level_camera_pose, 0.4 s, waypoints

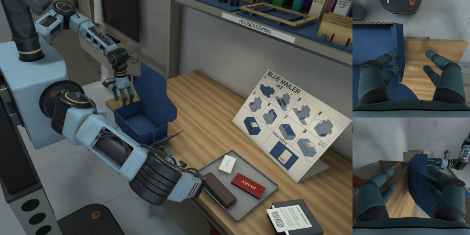R -47 740 702, -61 25 75, -15 -97 20, 67, tips 19 -41 131, 19 42 131, -19 40 131, -19 -42 131. L -223 702 1035, 3 100 -3, -62 5 78, 54, tips 19 36 131, 19 -35 131, -19 -35 131, -19 36 131. Base. Camera 1642, 3 61 79, 100 -4 0
R488685426439525575485403520067t500500500i500500500m500500500r500500500 L444675509503600497438505578054t500500500i500500500m500500500r500500500 B500500500

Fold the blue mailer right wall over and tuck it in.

R491679441427527563478404515067m500503500 L444677509502600497438503578056i500498501m500496501
